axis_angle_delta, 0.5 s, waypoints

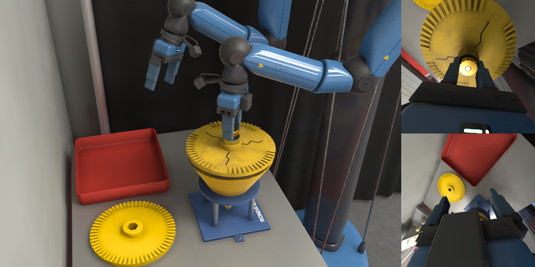R 395 -380 359, 29 -15 -95, -95 -20 -25, 94. L 394 -122 300, 0 0 -100, -97 -26 0, 38. Base. Camera 1176 433 941, -63 -53 -56, -65 76 0

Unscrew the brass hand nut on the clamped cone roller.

right position: 0.0 0.0 0.0
left position: 0.0 0.0 -0.1; rotation: 0.00 0.00 1.00 16.0; gripper: 5.1
base: 0.0 0.0 0.0
